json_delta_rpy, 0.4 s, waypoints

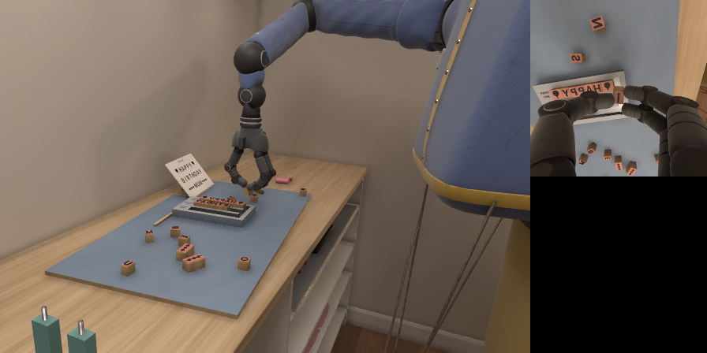R 595 -211 99, 0 0 -100, -96 29 0, 10, tips 0 -17 159, 15 16 160, -15 16 161. Base. Camera 328 868 455, 19 -94 -28, -98 -21 5

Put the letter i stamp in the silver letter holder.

{"arm": {"position": {"x": 34.1, "y": 28.5, "z": -23.3}, "rotation": {"roll": 0.3, "pitch": -0.4, "yaw": 11.8}, "grip": 0.00, "thumb": {"thumb_x": 0.0, "thumb_y": 3.3, "thumb_z": -1.3}, "index": {"index_x": 0.0, "index_y": -2.5, "index_z": -1.4}, "middle": {"middle_x": 0.0, "middle_y": -2.6, "middle_z": -1.4}}}
